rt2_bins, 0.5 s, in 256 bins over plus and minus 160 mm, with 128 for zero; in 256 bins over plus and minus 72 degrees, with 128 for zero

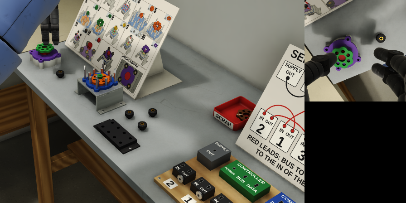R 622 223 121, -2 0 -100, -58 -81 1, 62, tips 0 -43 177, 15 41 178, -15 41 178. Camera -158 -977 832, 60 57 -56, 71 -70 5

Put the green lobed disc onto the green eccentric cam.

0 128 151 104 128 127 96 151 128 128 128 128 128 128 128 128 128
